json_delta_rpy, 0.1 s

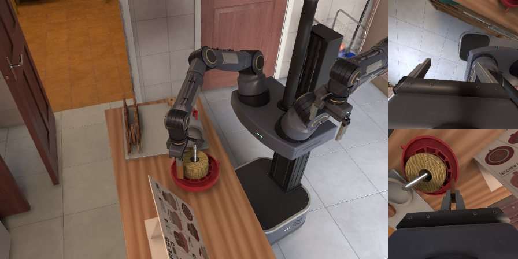R 593 61 174, 0 0 -100, 73 68 0, 10. L 180 360 404, 0 0 -100, 0 -100 0, 110. Base. Camera 1014 874 1233, -37 -62 -69, -85 52 0

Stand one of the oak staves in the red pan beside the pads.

{"right": {"position": {"x": -12.9, "y": 11.0, "z": -2.6}, "rotation": {"roll": 0.1, "pitch": -0.1, "yaw": 3.7}, "grip": 0.00}}
